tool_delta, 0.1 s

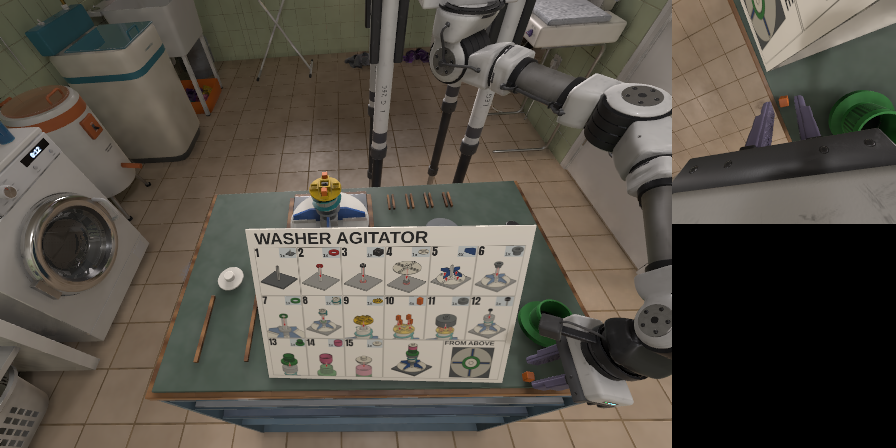R 305 574 121, -25 97 4, 15 0 99, 28. Base. Camera 627, -5 78 62, 100 7 0

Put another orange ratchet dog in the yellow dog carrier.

R500499514500500500500 B500500500
